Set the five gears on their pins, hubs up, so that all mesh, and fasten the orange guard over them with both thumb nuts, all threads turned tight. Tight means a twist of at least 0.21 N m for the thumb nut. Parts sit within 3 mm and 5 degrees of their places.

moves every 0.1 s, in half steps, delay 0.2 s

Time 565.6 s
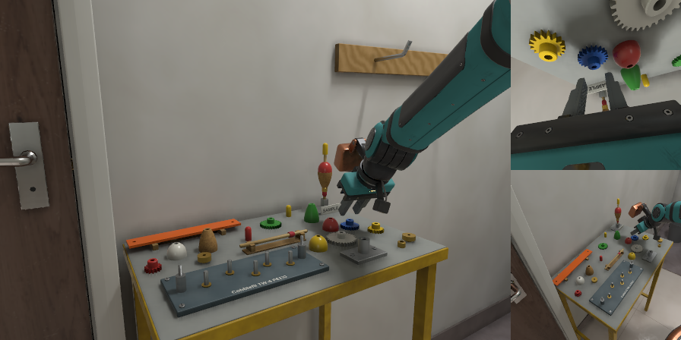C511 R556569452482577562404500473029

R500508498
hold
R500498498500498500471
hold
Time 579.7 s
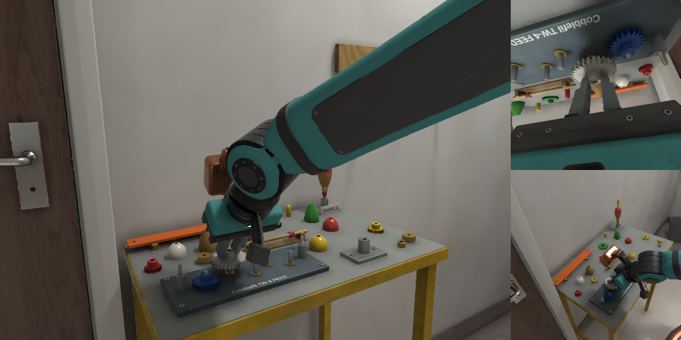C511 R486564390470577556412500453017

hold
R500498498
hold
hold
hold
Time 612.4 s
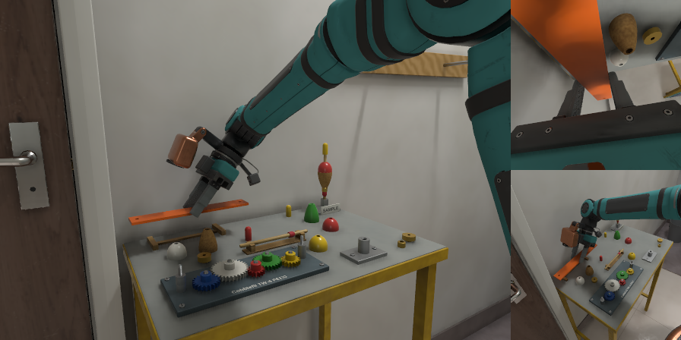C511 R465556425445577469549500413039

R583494392500502498500
R583500392
R579502395
R573508404
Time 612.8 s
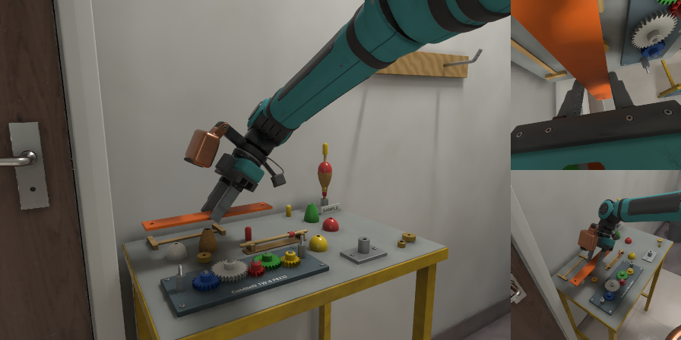C511 R478555407444577469548500413039

R563512418
R546518439500500500500
R532522460
R519518479
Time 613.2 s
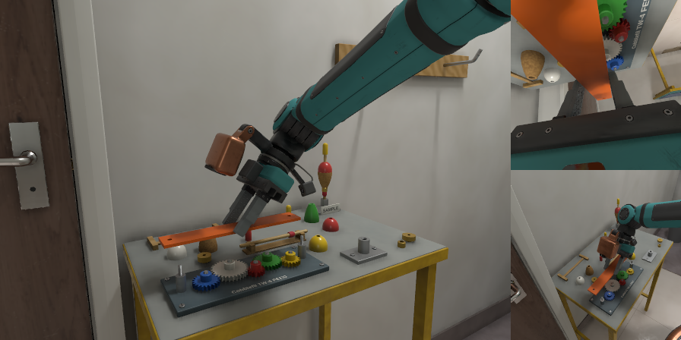C511 R491557391444577470548500412039

hold
R503500495
hold
hold
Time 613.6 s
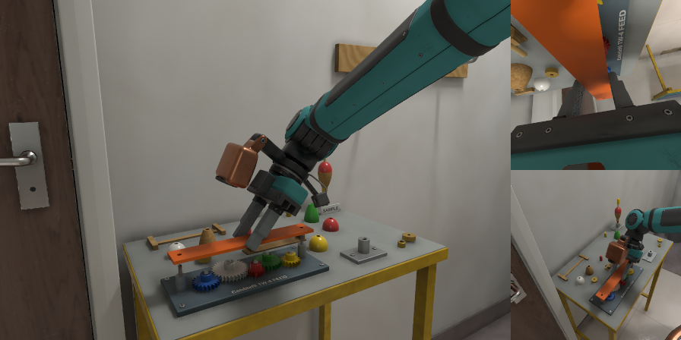C511 R493560389444577470548500412039

hold
R502504498
R502510498498502500500
R502512498
R500510498
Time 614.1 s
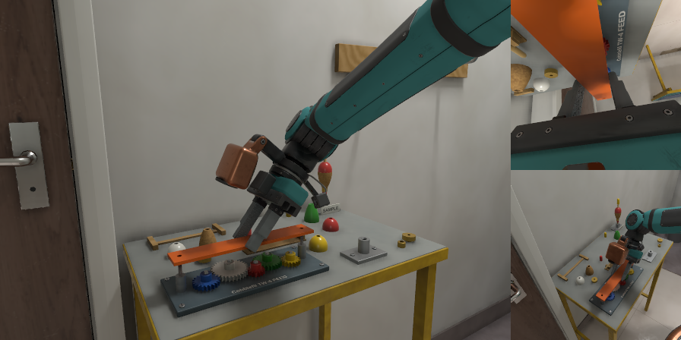C511 R493561388444577469548500412039

R502504498
R504502497
R504500499
R502500500
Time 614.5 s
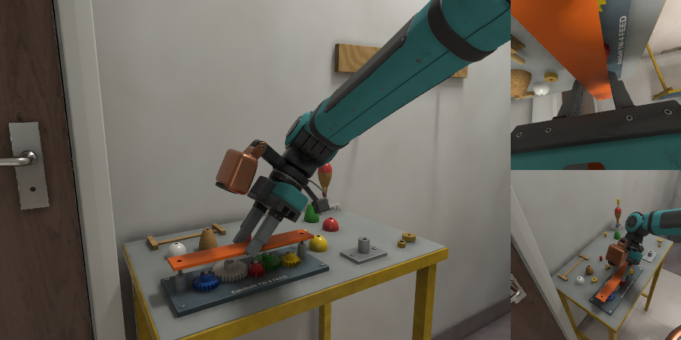C511 R493562388444577469547499412039

R500502500
R500502498
R500502498
hold
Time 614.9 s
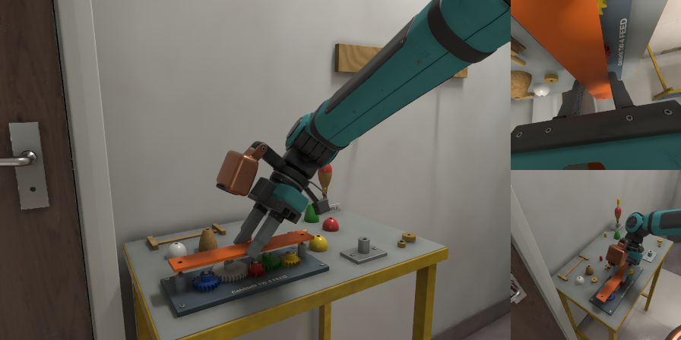C511 R493563388444577469547499412039

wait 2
R502498498
R502500498
R502506498
R502512500
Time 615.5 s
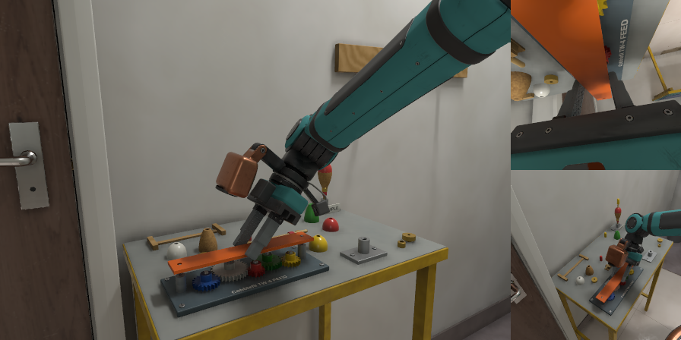C511 R493564388444577469547499412039

R502514500
R502512498500500500511
R502508498
hold
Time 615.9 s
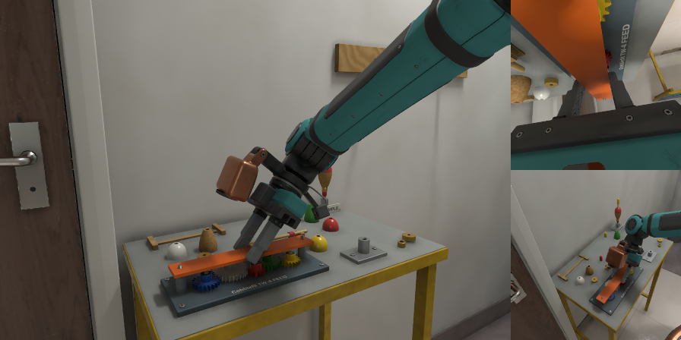C511 R493566388444577469547499412041

hold
R502494498
R502474498
R508452501502502500500
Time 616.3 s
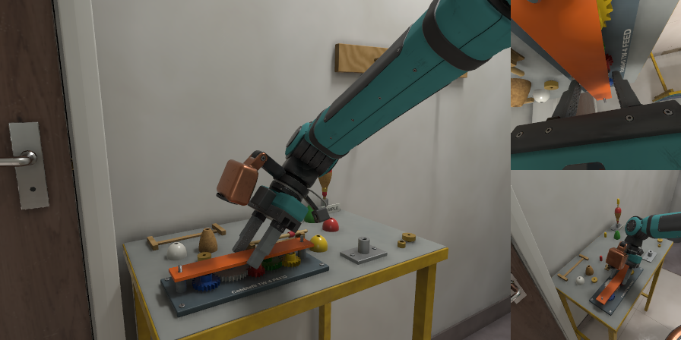C511 R493567388444577469547499412050

R526438510502514500500
R546436520500528500500
R564450528500540500500
R573466532500546500500
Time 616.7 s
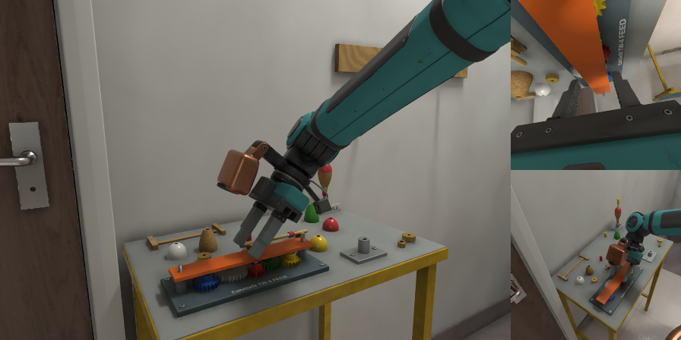C511 R496558390443577473541499409050

R575478532500548500500
R573486532500548500497
R570490530502548500500
R568494531502548500500
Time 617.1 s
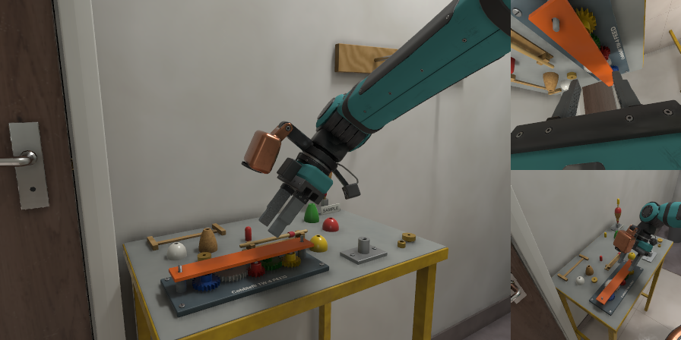C511 R508554396437577489516499401048

R568494529502548500500
R566494529502548498500
R564494528502548498500
R564494528500548498500
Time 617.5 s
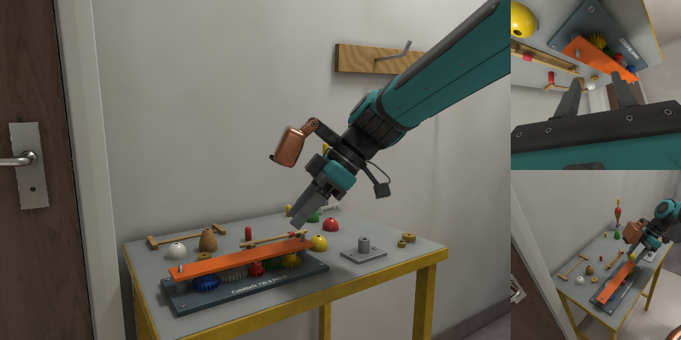C511 R520553401437577507488499401047

R564494528500548500500
R564494528502548500500
R561496526502548500500
R561498526502548498497
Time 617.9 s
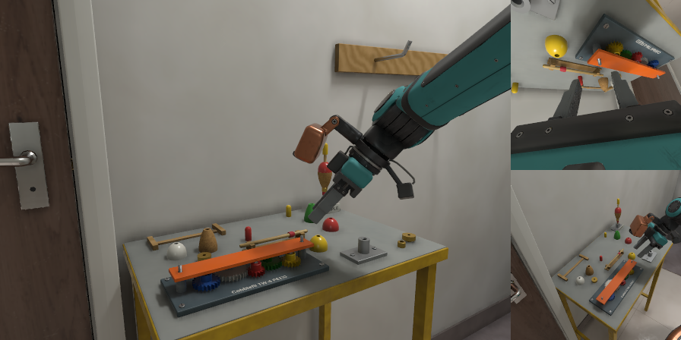C511 R529552405440577522464499407047

R563498526500548498500
R564498528500546498500
R564500528502546500500
R564500528502548500500
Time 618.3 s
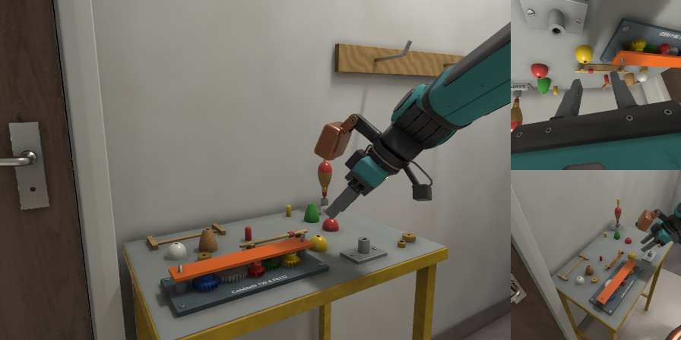C511 R539552410449578538440499420044

R566502527502548498500
R568502527500548498500
R570502528500548498500
R570502528502548500500
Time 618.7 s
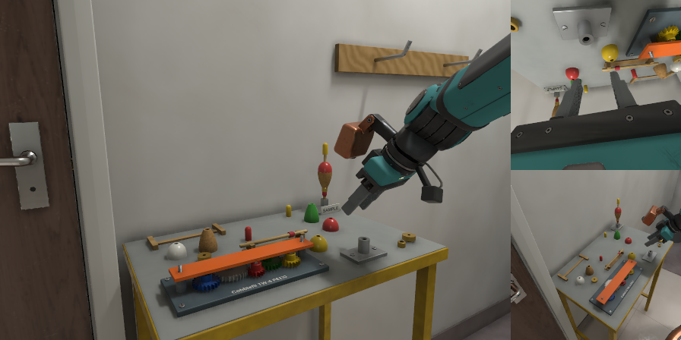C511 R552553416463578551418499442044

R572502530502548498500
R574504530502548498500
R579506533500548498500
R583510532500546498500
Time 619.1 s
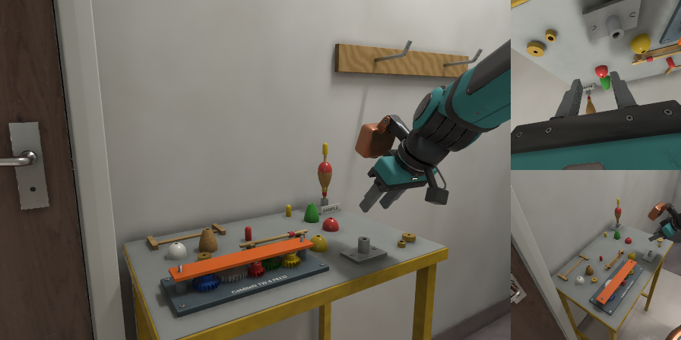C511 R562554420477578559407499464044

R583516534500540498500
R578526531500530498500
R561534524
R539538514502508500500
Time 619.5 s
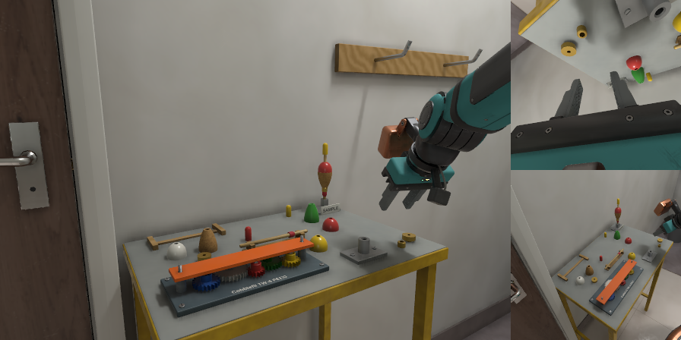C511 R576556426492578562401499488044

R519528505
R506516501
hold
hold
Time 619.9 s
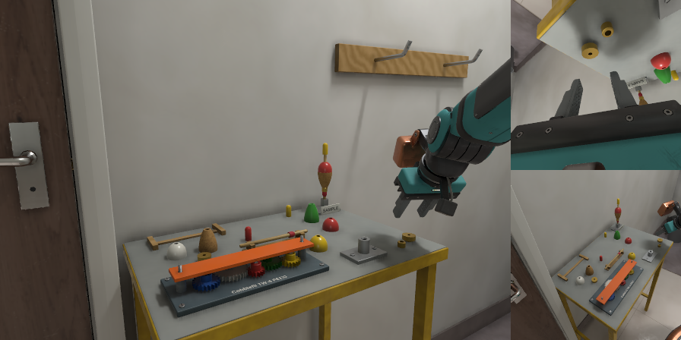C511 R582562429496577563400499494044

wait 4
R498498498
hold
hold
hold
R500516498
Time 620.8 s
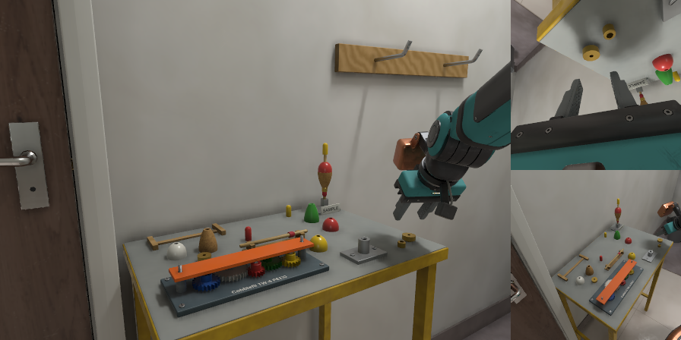C511 R582562429496577563400500494044

R500534498
R500550498
R500550498
R500542498
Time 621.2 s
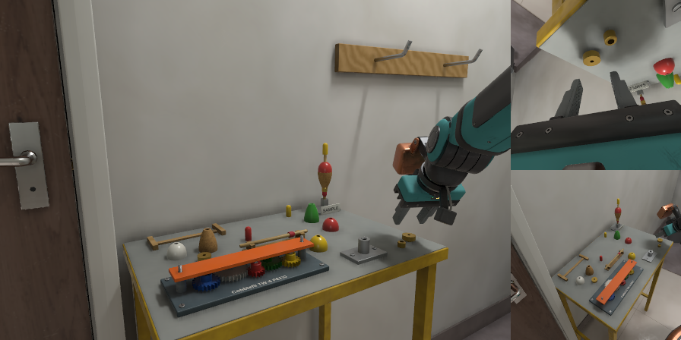C511 R582567429496577563400500494044

R500532498
hold
hold
R500500498
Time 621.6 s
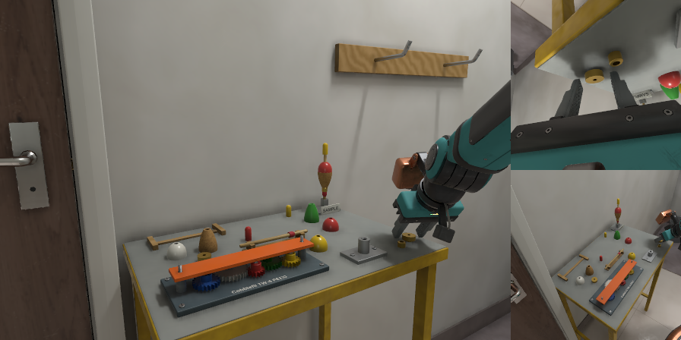C511 R582573429496577563400500494044

R500498498500500500460
R500498498500500500460
R500498498500500500464
hold
